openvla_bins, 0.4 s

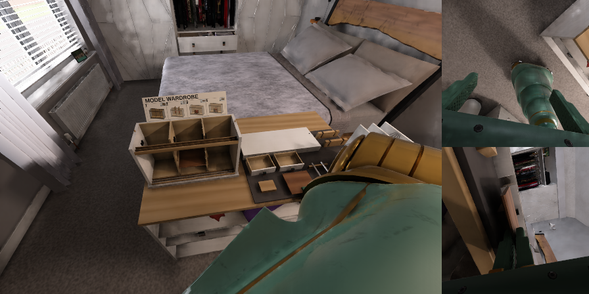R 366 191 747, -12 -71 69, 0 -69 -72, 5. L -439 244 249, 0 69 72, 73 -49 47, 110. Base. Head -43 46. Camera 1482, 0 -69 -72

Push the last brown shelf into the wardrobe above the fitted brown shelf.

107 110 104 129 127 128 0 128 128 128 128 128 128 255 128 128 128 128 128
